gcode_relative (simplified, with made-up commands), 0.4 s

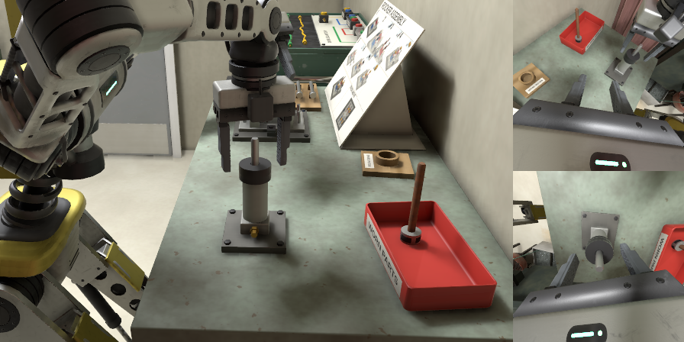R 358 -154 136, 0 0 -100, 97 25 0, 76. L 400 43 213, 29 -71 -64, -93 -38 0, 44. Base. Camera 350 -852 466, 1 89 -45, 100 -2 0

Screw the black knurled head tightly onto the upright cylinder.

T1 G91 G1 X3.5 Y-18.2 Z71.7
